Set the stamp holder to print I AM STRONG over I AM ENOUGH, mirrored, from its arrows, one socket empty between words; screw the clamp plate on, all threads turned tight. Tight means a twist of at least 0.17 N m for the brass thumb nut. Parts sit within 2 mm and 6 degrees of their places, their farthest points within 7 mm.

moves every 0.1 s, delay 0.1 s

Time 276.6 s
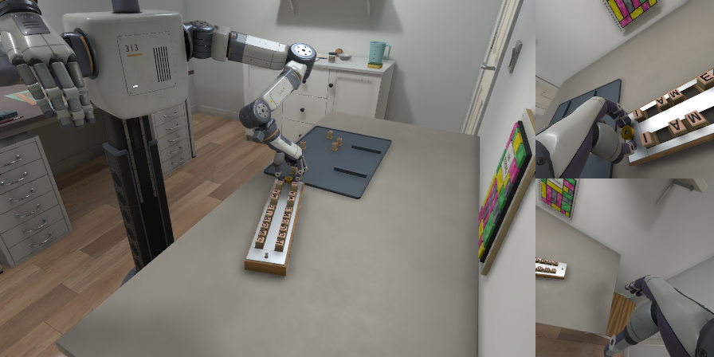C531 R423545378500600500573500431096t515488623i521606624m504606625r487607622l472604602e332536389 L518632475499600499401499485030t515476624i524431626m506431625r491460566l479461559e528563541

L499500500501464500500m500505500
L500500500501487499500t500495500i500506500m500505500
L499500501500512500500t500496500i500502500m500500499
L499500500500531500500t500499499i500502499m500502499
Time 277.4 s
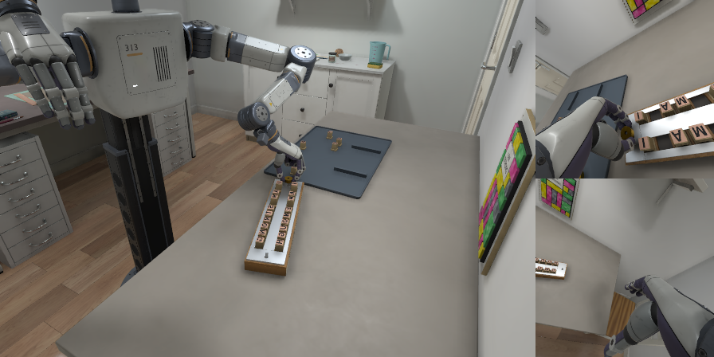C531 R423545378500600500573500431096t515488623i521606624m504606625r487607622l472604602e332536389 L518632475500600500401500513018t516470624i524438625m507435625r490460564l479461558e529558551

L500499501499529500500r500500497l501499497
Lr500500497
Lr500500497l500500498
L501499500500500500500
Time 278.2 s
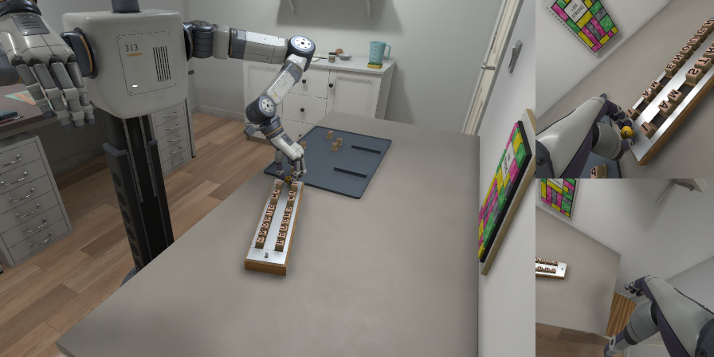C531 R423545378500600500573500431096t515488623i521606624m504606625r487607622l472604602e332536389 L518632475500600500411500546018t516469624i524438625m507435625r490459557l478460552e529555558

Lt500493498i500503499m500503499
L500500502500499500500t501500500i500499500m500501500r500500501l500500501
L500500503500493500500t500502500i500498500m500498500r500501501l500501501
L500500502500485500500t500504500i500496500m500496500e501503487
L500500501500472500500t499504500i500496500m500496500
L500500499500456500500m500497500e499516460
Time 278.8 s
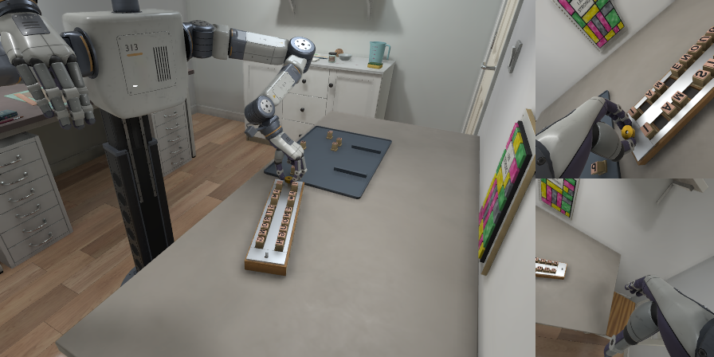C531 R423545378500600500573500431096t515488623i521606624m504606625r487607622l472604602e332536389 L518632476500600500405500531025t517473624i524434625m507432625r490460558l478460553e529557553

L499501499500446500500m500499500
L499500498501441500500t499501500i500499500r500500502l501500502e493522456
L499500499501453500500t499495500i500505500m499505500r500500508l501501507
L499500500501477500500t499495500
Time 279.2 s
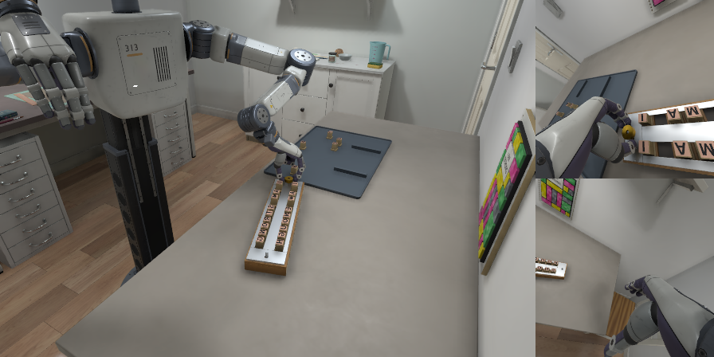C531 R423545378500600500573500431096t515488623i521606624m504606625r487607622l472604602e332536389 L518632475500600499410500456029t516475624i524432625m507430625r490460560l479460554e527566537

Li500505500m500505500
L500500501t500496500i499500500m500500499
Lt500494499i499504499m500503499
Lt501483495i498510497m500508497r500500497l500499498
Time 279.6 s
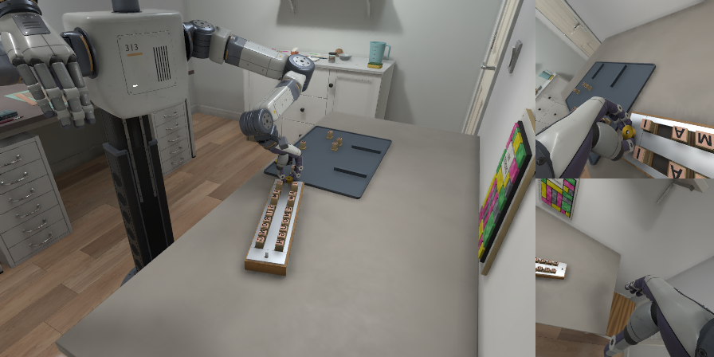C531 R423545378500600500573500431096t515488623i521606624m504606625r487607622l472604602e332536389 L518632475500600500416500446021t515471625i524435626m506434625r490460566l479461560e526567536

Lt502473489i498516495m499513495l501500497
Lt502479492i498512496m500510496r500500497l501500497
Lt502481493r500500497l501500497
Lr500500497
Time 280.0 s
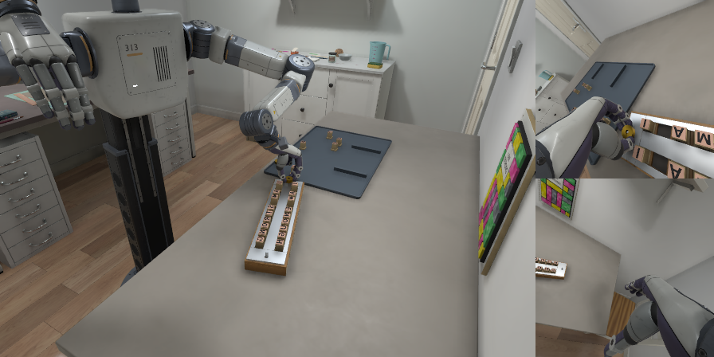C531 R423545378500600500573500431096t515488623i521606624m504606625r487607622l472604602e332536389 L518632475500600500416500446017t516469624i525436625m506436625r490460563l479461556e526567536

Lm500508497r500500497l500500498
Lr500500497l500500498
Ll500499498
L500500500500504500500
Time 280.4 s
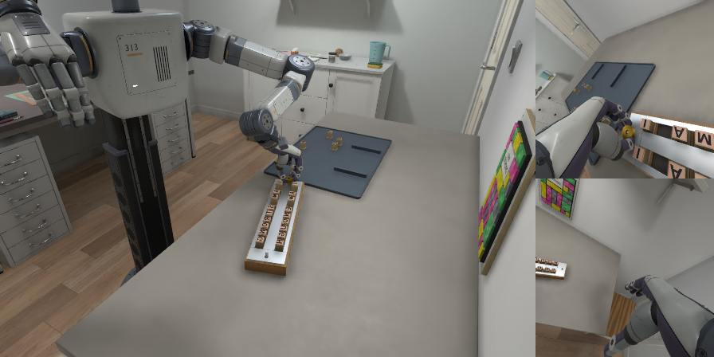C531 R423545378500600500573500431096t515488623i521606624m504606625r487607622l472604602e332536389 L518632475500600500416500446018t516469624i524436625m506436625r491460559l479461554e526567536

L500500500500512500500r499499498l500499498
L500499500500518500500
L500500500500520500500
L500500500500520500500r500498499l500499499e504491513
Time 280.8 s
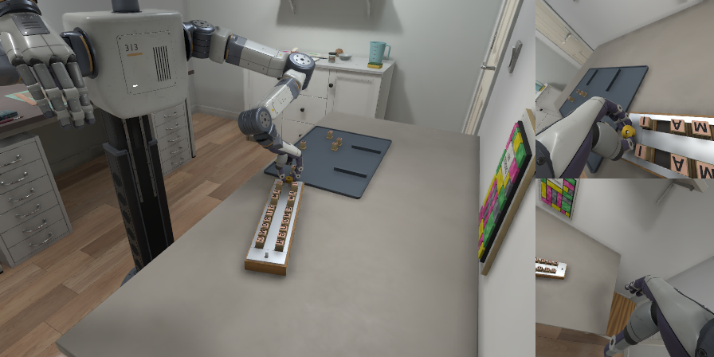C531 R423545378500600500573500431096t515488623i521606624m504606625r487607622l472604602e332536389 L518632475500600500407500463018t516469624i524436625m506436625r490459557l479459551e527565539

L500499500499520500500
L500500500499520500500
L500500500500520500500
L500499500500520500500e503488515
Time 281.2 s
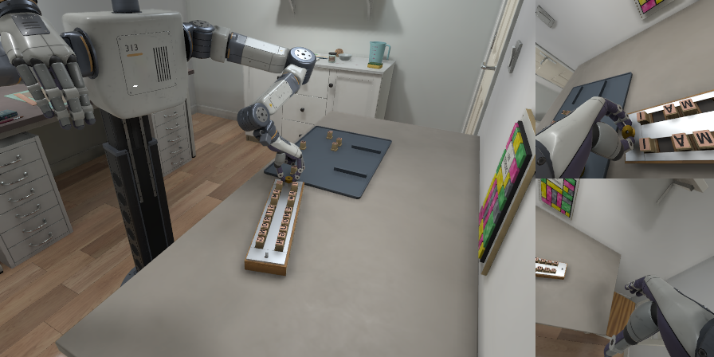C531 R423545378500600500573500431096t515488623i521606624m504606625r487607622l472604602e332536389 L518632476500600500400500492018t516469624i524436625m506436625r490458556l478459551e529561546

L500500500500520500500
L500500500500520500500
L500499500500520500500
L500500500500520501500
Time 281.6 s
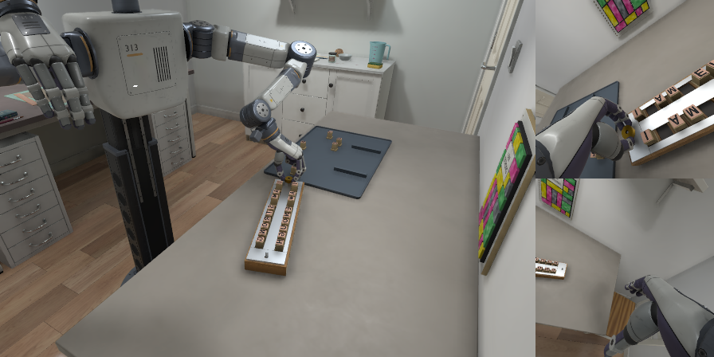C531 R423545378500600500573500431096t515488623i521606624m504606625r487607622l472604602e332536389 L518632476500600500402500522018t516469624i524436625m506436625r490458556l478459551e529557553

L500500500500520501500
L499499500500515500500
L499499500499507500500
hold
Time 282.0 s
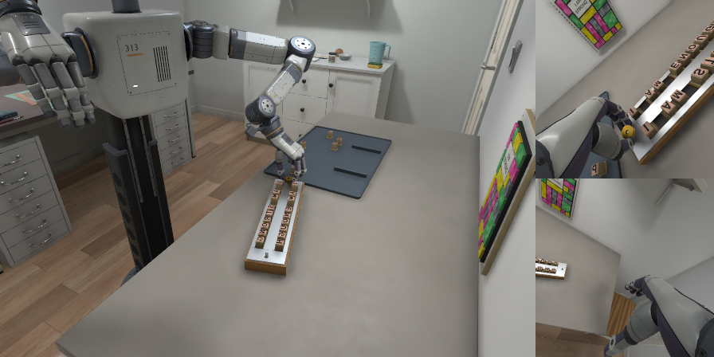C531 R423545378500600500573500431096t515488623i521606624m504606625r487607622l472604602e332536389 L518632476500600500411500545018t516469624i524436625m506436625r490458556l478459551e529556558

L500500500500500500500
hold
Lt500490497i499505498m500504498
L500500500500499500500t499500500i500501500m500501500
L500500500500494500500t500502500i500498500m500498500
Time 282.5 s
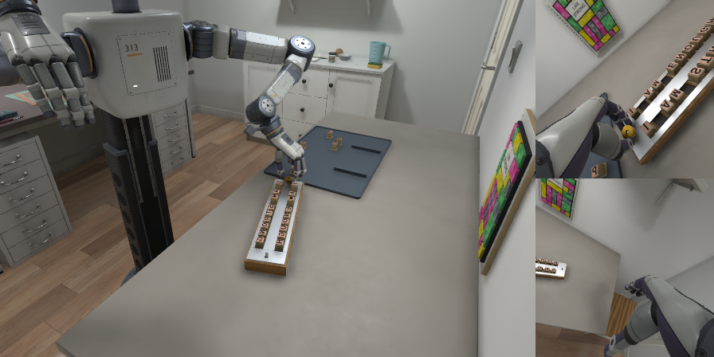C531 R423545378500600500573500431096t515488623i521606624m504606625r487607622l472604602e332536389 L518632476500600500411500545019t516469624i524436625m506436625r490458556l478459551e529556559

L500500500500486500500t500504500i500496500m500496500e501502485
L500500500500472500500t500504500i500495500m500495500
L500500499500456500500m500497500
L499501499500445500500t500502500r500502502l500501502e496522455
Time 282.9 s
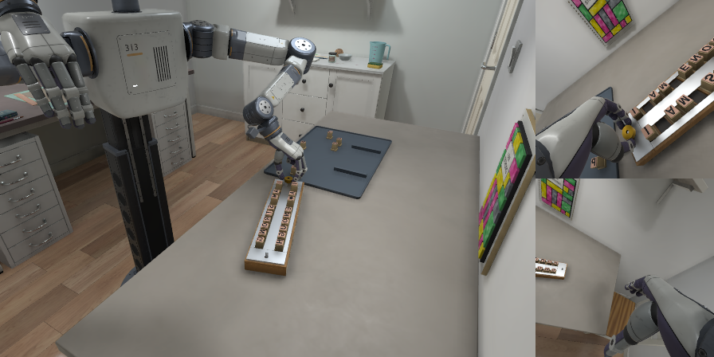C531 R423545378500600500573500431096t515488623i521606624m504606625r487607622l472604602e332536389 L518632476500600499401500516028t515474624i525431625m506431625r490458556l478459551e529560549

L500500499501442500500t500502500i499500500r500502506l500502505
L500499499501454500500t500495500i499506500m500504500r500502509l501502508
L499500500501476500500t500495500
Li500506500m500504500r500500504
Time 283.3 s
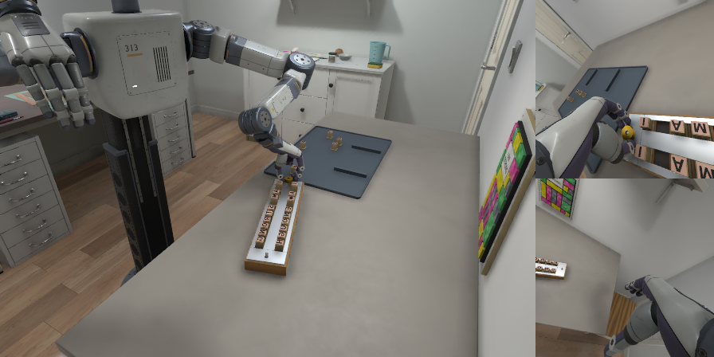C531 R423545378500600500573500431096t515488623i521606624m504606625r487607622l472604602e332536389 L518632475500600500415500448025t515473624i524433626m506433625r490460564l479461557e526567536

Lt500499500i500501499m500504500
Lt500501500m500504500
Li499500500m500505500
Lt501489497i499506499m500504498r500500499
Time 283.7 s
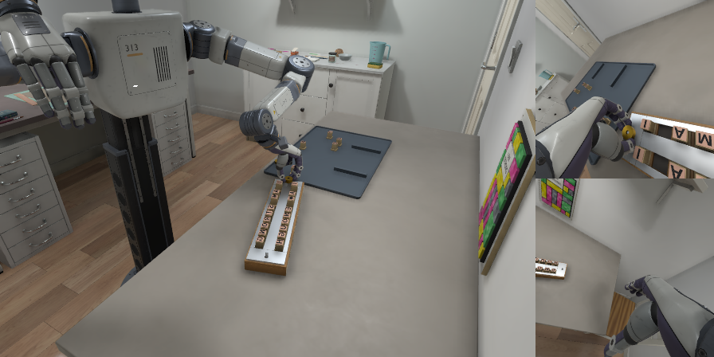C531 R423545378500600500573500431096t515488623i521606624m504606625r487607622l472604602e332536389 L518632476500600500416500446021t515472624i524435625m506437626r490460566l479461559e526567536

Lt502480494i498511497m499508496r500500497l500500497
Lt502478493i499511496m499509495
Lt502480494r500500497l501500497
Li498511497r500500497l501499498
Lt502479493i498512497r500500497l501499498
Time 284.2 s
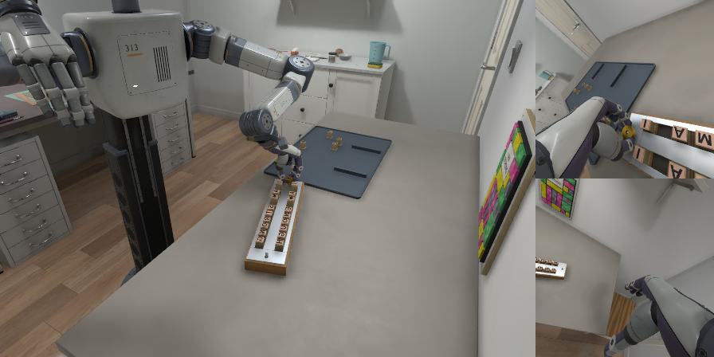C531 R423545378500600500573500431096t515488623i521606624m504606625r487607622l472604602e332536389 L518632476500600500416500446018t515470624i524436625m506438624r490460562l479461556e526567536

Lr500500497l500500498
L500500500500505500500t503478492i498513496m500510496r500500497l500500498e502494502
L500500500500512500500
L500500500500518500500t503477492r500499498l500499498
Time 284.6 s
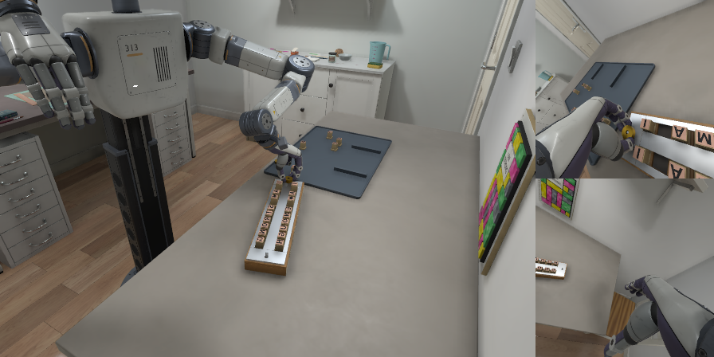C531 R423545378500600500573500431096t515488623i521606624m504606625r487607622l472604602e332536389 L518632476500600500413500451017t515469624i524436625m506438624r490460559l479460553e527566537

L500500500500520500500t503476491i498514495
L500500500500520500500
L500500500500520500500m500511495r499499499l500499499
L500500500500520500500t503475490i498515495
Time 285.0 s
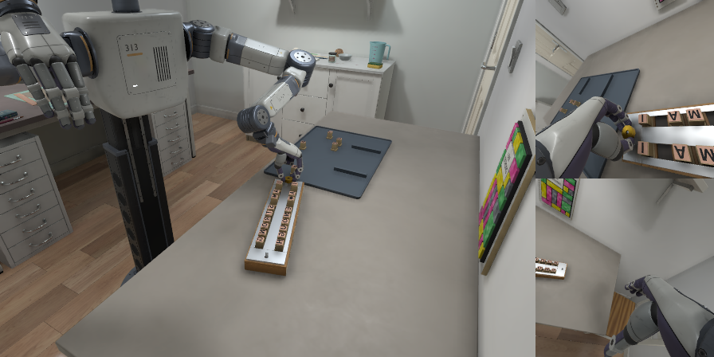C531 R423545378500600500573500431096t515488623i521606624m504606625r487607622l472604602e332536389 L518632476500600500403500477017t515469624i523436625m506438625r490459557l479459552e528563542

L500500500500520500500t503474490r500499499e503490515
L500500500500520500500r500498499
L500500500500520501500t503473490m499512495
L500500500500520501500t503473489i498516494
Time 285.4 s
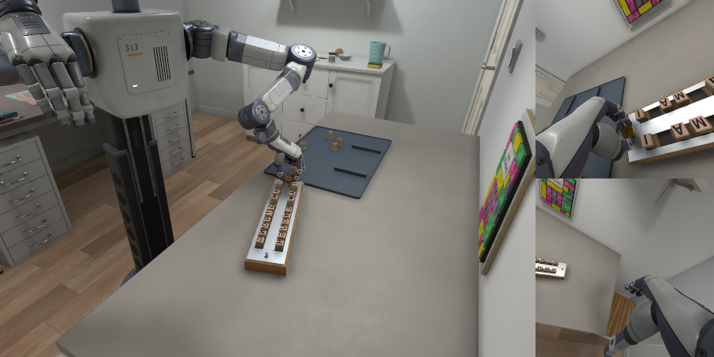C531 R423545378500600500573500431096t515488623i521606624m504606625r487607622l472604602e332536389 L518632476500600500400500507017t515469624i524436625m506438625r490457556l478458551e529559549

L500500500500520500500
L500500500500520500500e500492517
L499500500500519500500t504472489
L499499500499515500500
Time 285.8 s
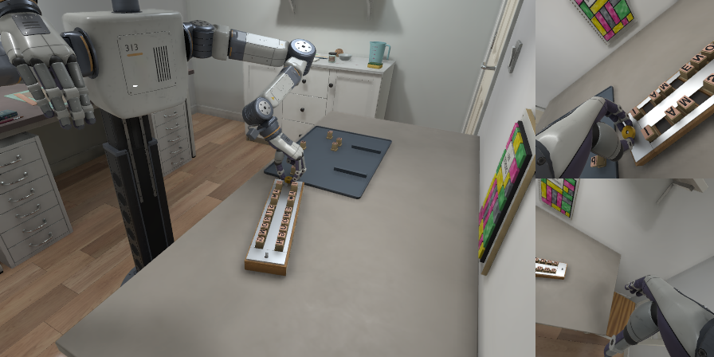C531 R423545378500600500573500431096t515488623i521606624m504606625r487607622l472604602e332536389 L518632476500600500407500536017t514469624i525437625m506438625r490457556l478458551e529556556

hold
L500500500500502500500
hold
hold
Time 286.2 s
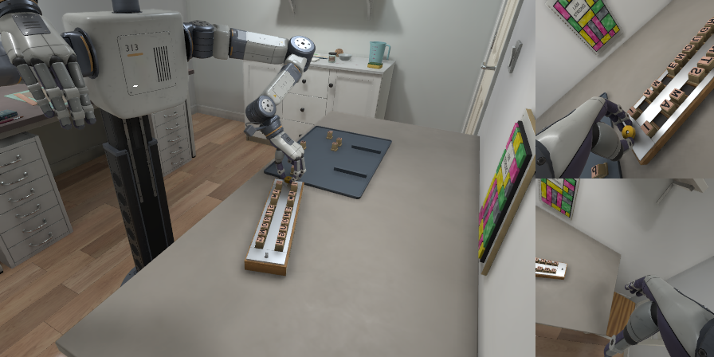C531 R423545378500600500573500431096t515488623i521606624m504606625r487607622l472604602e332536389 L518632476500600500411500546017t514469624i525437625m506438625r490457556l478458551e529556559

L500500500500499500500t502485496i498508498m500506498
L500500500500497500500t501500500i500501500m500501500
L499500500500490500500t500502500i500498500m500498500e501502490
L499500500500480500500t500504500i500496500m500496500
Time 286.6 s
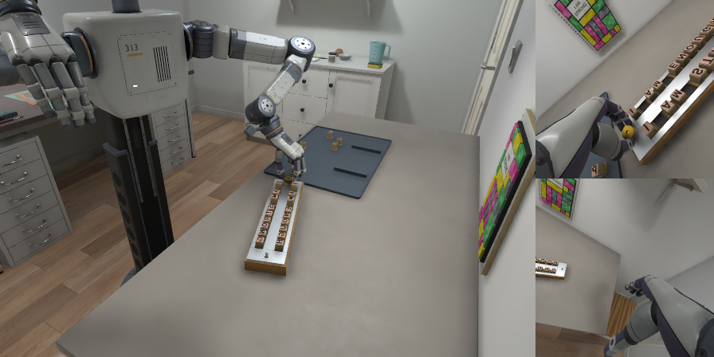C531 R423545378500600500573500431096t515488623i521606624m504606625r487607622l472604602e332536389 L518632476500600500408500540020t514471624i525435626m506436625r490457556l478458551e529556557

L500501499500464501500t500506500i500494500m500494500r500501502l500501501e500512467
L501501499500449500500t501505500i499495500m500494500r500503503l501503503
L500500499500442500500i499498500m500497500r500501505l500502505e494522455
L499500499501446500500t501494500i499506500m500505500r500501508l501501507
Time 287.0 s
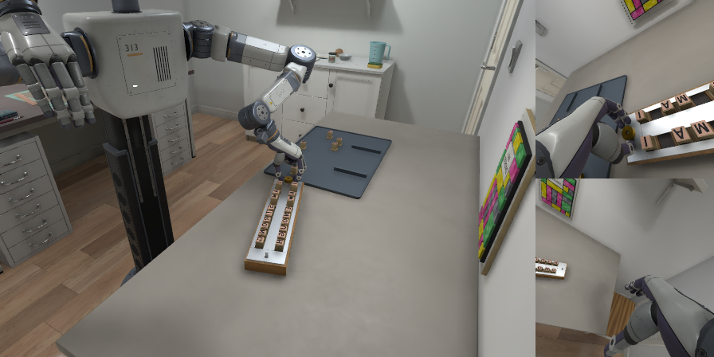C531 R423545378500600500573500431096t515488623i521606624m504606625r487607622l472604602e332536389 L518632476500600499403499474032t515477624i524430626m506430625r490459559l479461554e528563542

L500499500501466500500t500494500i500506500m500505500
L500500501501487500500t500495500i500506500m500505500
Lt500496500i500506500m500505500l500500501
Lt500501500i500501500m500505500
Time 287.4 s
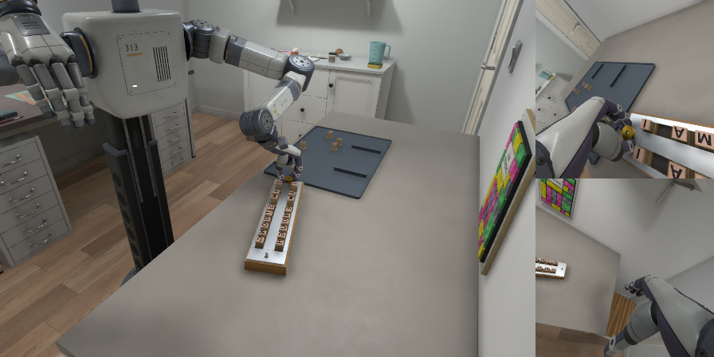C531 R423545378500600500573500431096t515488623i521606624m504606625r487607622l472604602e332536389 L518632476500600500416500446021t515472625i524436626m506436626r490460566l479461559e526567536

L500500500t500495499i499504499m500502499
Lt501483495i498509497m500506497r500500498l500500498
Lt503472490i498514495m500511494r500500497l501500497
Lr500500497
Lt502473490i497514495m499513495r500500497l501499497
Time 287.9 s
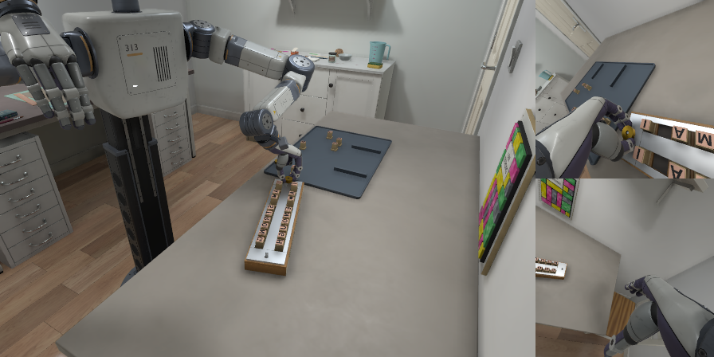C531 R423545378500600500573500431096t515488623i521606624m504606625r487607622l472604602e332536389 L518632475500600500416500446018t516470624i524438625m507437625r490460563l479461557e526567536

Li497514495m499513495r500500497
Lt502473490l500500498
Lt503470488i498516494m499514493r500500497l500500498
L500500500500501500500l500500498
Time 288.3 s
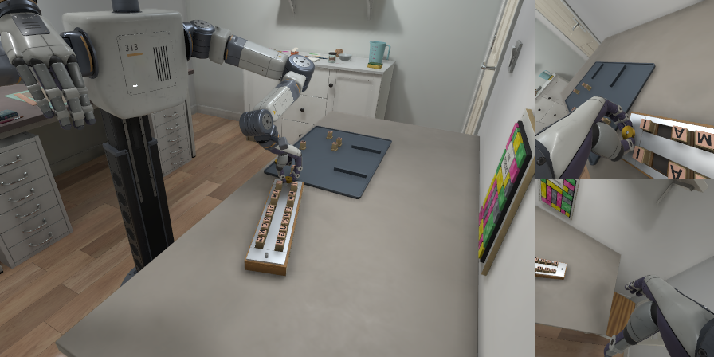C531 R423545378500600500573500431096t515488623i521606624m504606625r487607622l472604602e332536389 L518632475500600500416500446018t515470624i525438625m506437625r490460560l479460554e526567536

L500500500500508500500r500499497l500499498
L500499500500516500500
L500499501500520500500
L500500501500520500500m500514494r499499499l500499499e504490512
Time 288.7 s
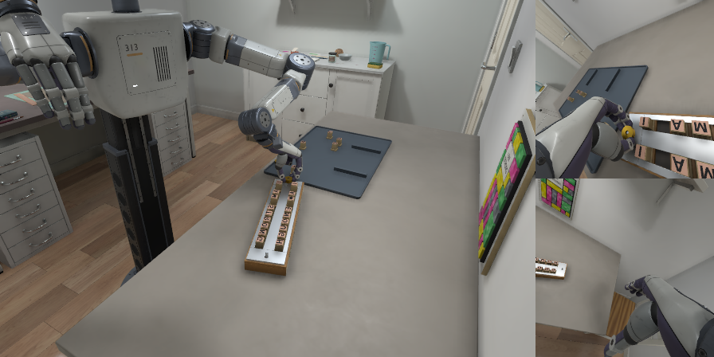C531 R423545378500600500573500431096t515488623i521606624m504606625r487607622l472604602e332536389 L518632476500600500407500464017t515470624i525439625m506437625r490459557l479459552e527565539

L500500500500520500500
L500499500499520500500
L499499501499520500500r500499499
L500500500500520500500
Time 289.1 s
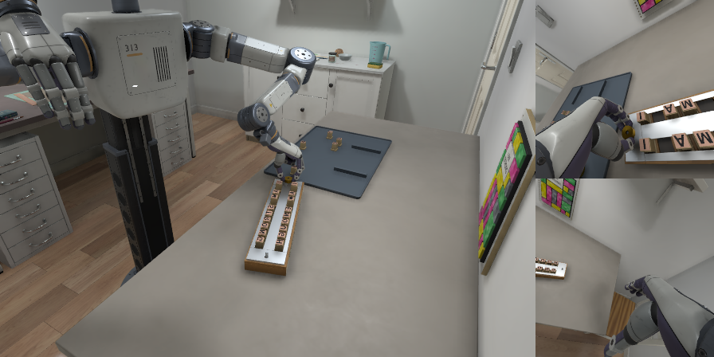C531 R423545378500600500573500431096t515488623i521606624m504606625r487607622l472604602e332536389 L518632476500600500400500492017t516470624i525439625m507437625r490458556l478459551e528562545

L500500500500520500500e502490514
L500499500500519500500
L500499501500519500500
L500500501500520500500
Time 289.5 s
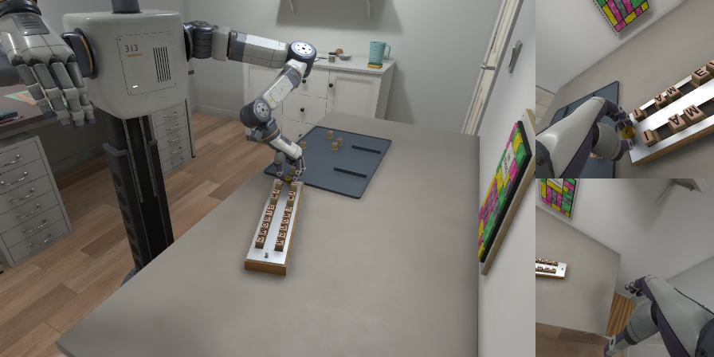C531 R423545378500600500573500431096t515488623i521606624m504606625r487607622l472604602e332536389 L518632476500600500402500521017t515470624i525439625m507437625r490457556l478459551e529558552

L500500500499520500500
L500499500499518500500
L500499501500512500500
Le500495503
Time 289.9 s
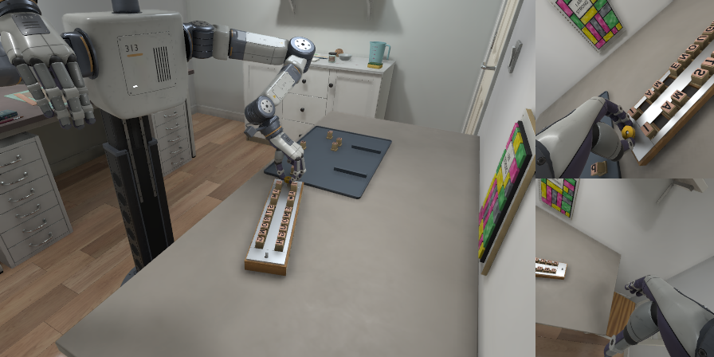C531 R423545378500600500573500431096t515488623i521606624m504606625r487607622l472604602e332536389 L518632476500600500411500545017t515470624i525439625m507437625r490457556l478459551e529556558

hold
hold
L500500500500499500500t502477492i497511496m499511495
L500500500500497500500t501492498i499504499m500504499
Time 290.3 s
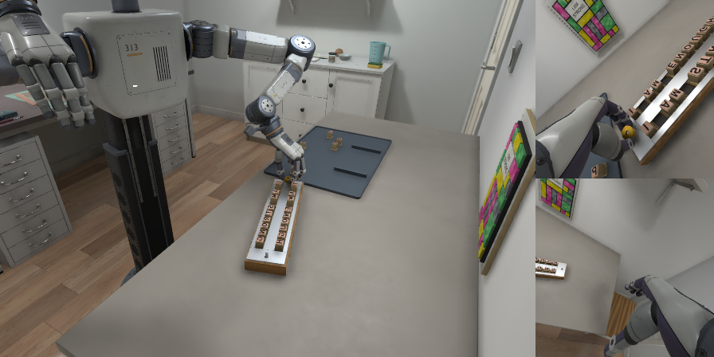C531 R423545378500600500573500431096t515488623i521606624m504606625r487607622l472604602e332536389 L518632476500600500411500545017t515470624i525439625m507437625r490457556l478459551e529555558

L499500501500489500500t500501500i500499500m500499500
L499500500500480500500t500503500i500497500m500497500
L500500500500464500500t500505500i500496500m500496500e500513468
L500500500500450500500t500506500i499493500m500494500r500500503l500500503
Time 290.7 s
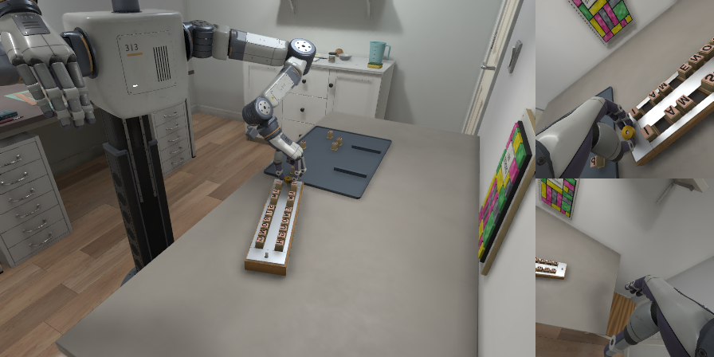C531 R423545378500600500573500431096t515488623i521606624m504606625r487607622l472604602e332536389 L518632476500600500401500516024t515473624i525435625m507434626r490457556l478459551e529559551

L500500499500442500500t500503500m500496500r500501504l500501503e494522455
L500500499500445500500t500494500i498506500m499506500r500502510l501502508
L499500499501466500500t500494500i499506500m499506500
L499500500501487500500t500494500i499506500m500506500r500501505
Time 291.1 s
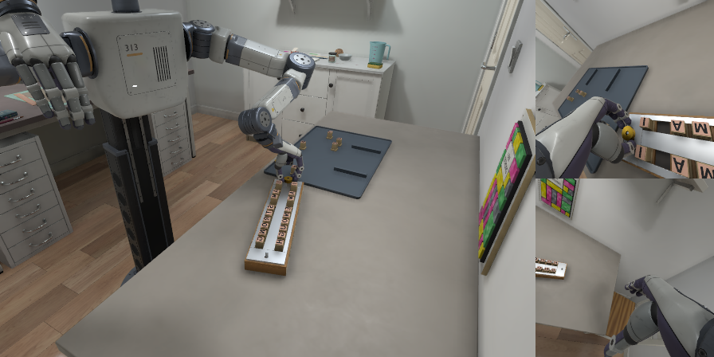C531 R423545378500600500573500431096t515488623i521606624m504606625r487607622l472604602e332536389 L518632475500600500415500448022t515472624i524435626m506435626r490460565l479461558e526567537

Lt500496500i500501499m500501499
Lt501490497i499507498m500506497r500500499l500500499
Lt502479493i498512496m499511495r500500497l500500497
Lt503471488i497517495m499515494
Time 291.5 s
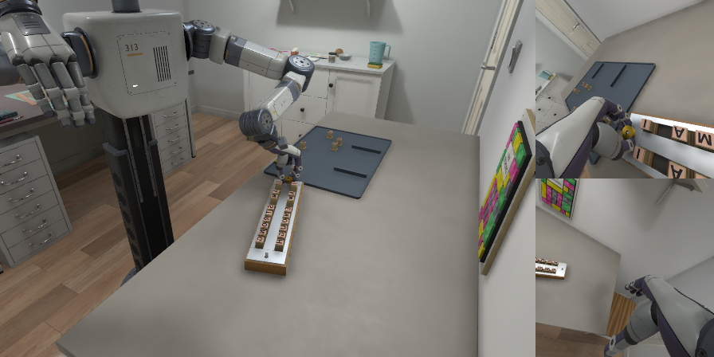C531 R423545378500600500573500431096t515488623i521606624m504606625r487607622l472604602e332536389 L517632476500600500416500446018t515470624i524437625m506436625r490460565l479461558e526567536

Lr500500497l501499497
Lt502475490i498515495m500513495r500500497
Lt501481493i498512496m500510496r500500497l501499498
Lr500500497l500500498
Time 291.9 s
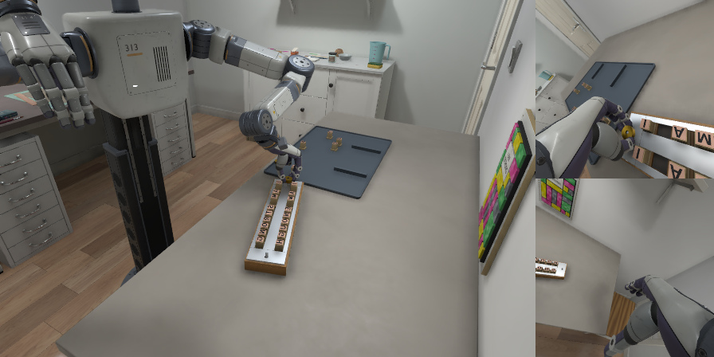C531 R423545378500600500573500431096t515488623i521606624m504606625r487607622l472604602e332536389 L517632476500600500416500446017t515470624i524438626m506437625r490460561l479460555e526567536

L500500500500501500500t501480493m500509496l500500498
L500500500500508500500r500499497l500500498
L500499500500516500500
L500499500500520500500i498511496r500499498l500499498e504490510
L500500500500520500500
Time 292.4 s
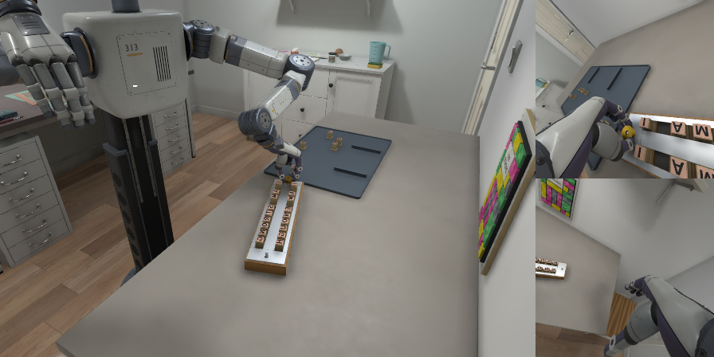C531 R423545378500600500573500431096t515488623i521606624m504606625r487607622l472604602e332536389 L518632476500600500408500460018t515470624i524438626m506437625r490459558l479459552e527565539

L500500501500520500500
L500499501500520500500r499499499
L500499500500520500500
L500500500500520501500r500498499e503489515
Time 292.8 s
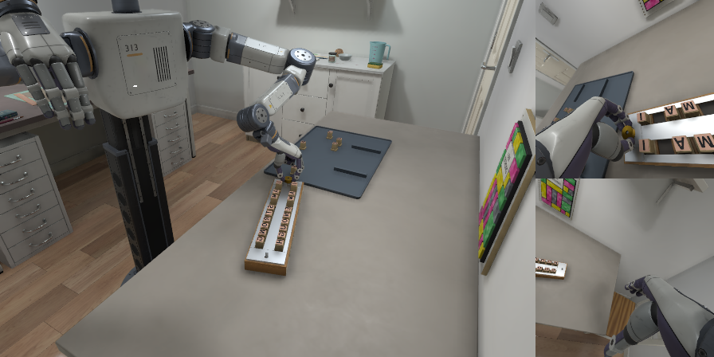C531 R423545378500600500573500431096t515488623i521606624m504606625r487607622l472604602e332536389 L518632476500600500401500489018t515470624i524438625m506437625r490458556l478459551e528562545

L500499501499520501500
L500499501499519500500
L500500501500519500500t502477492i498513496m500511496
L500499500500520500500t503474490i497514495m500512495
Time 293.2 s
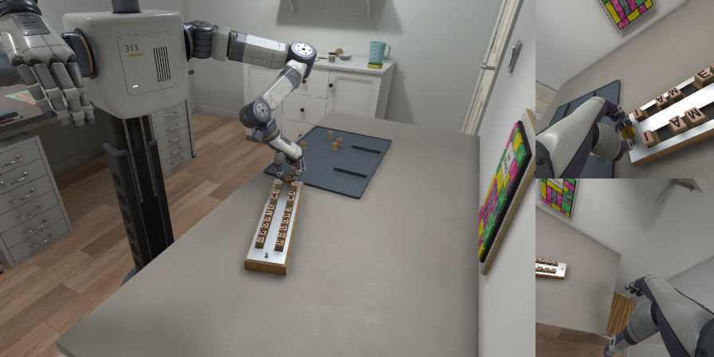C531 R423545378500600500573500431096t515488623i521606624m504606625r487607622l472604602e332536389 L518632476500600500402500518017t515470624i524438625m506437625r490457556l478459551e529558552

L500499500500520500500t502480493i497511496m500509496
L500499500500518500500e500491516
L499499501500511500500
Lt501476492i498513496m499511496
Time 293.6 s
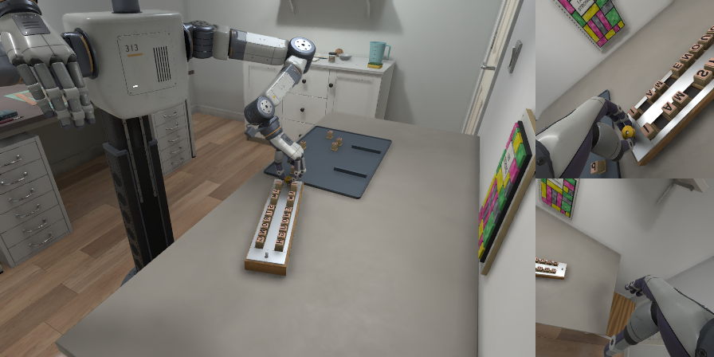C531 R423545378500600500573500431096t515488623i521606624m504606625r487607622l472604602e332536389 L518632476500600500410500544018t516470624i524437625m506437625r490457556l478459551e529555558

Lt501478492m499510496
L500500500t500480493i498512496m500509496
Lt500485495i499509497m500507497
Lt500495499i499503499m500502499
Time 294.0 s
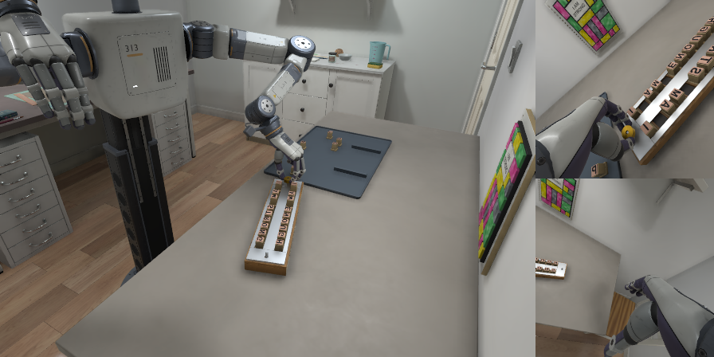C531 R423545378500600500573500431096t515488623i521606624m504606625r487607622l472604602e332536389 L517632476500600500411500545018t516470624i524437626m506437625r490457556l478459551e529555558

L500500500500497500500t500501500i500499500m500499500
L500500500500490500500t500503500i500497500m500497500
L500500500500480500500t500504500i500495500m500495500
L500500500500464500500t500505500i499494500m500494500r500502504l500500503e500512468
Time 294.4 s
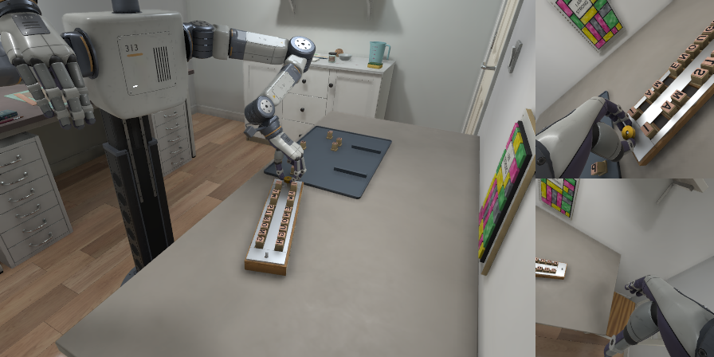C531 R423545378500600500573500431096t515488623i521606624m504606625r487607622l472604602e332536389 L518632476500600500406500535023t515473624i524434626m506435625r490457556l478459551e529557554

L500500499500450500500t500503500m500496500l500501503
L499500499500443500500i500498500r500502506l501502506e494522455
L499500499501446500500t500495500i500506500m501505500r500501507l501502506
L499500499501465500500i500506500
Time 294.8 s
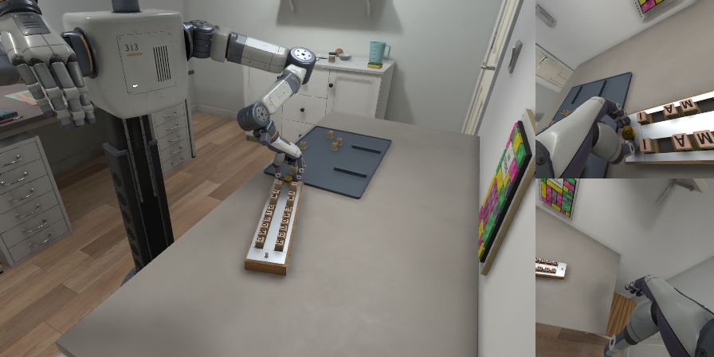C531 R423545378500600500573500431096t515488623i521606624m504606625r487607622l472604602e332536389 L517632476500600499406500465031t515476624i524430626m506430625r490459562l479460556e527566538

Li500506500m500505500
L500500501t500496500i500501500m500505500l500500501
Lt500499500m500501500
Lt500490497i499507498m500504498r500500499l500500499
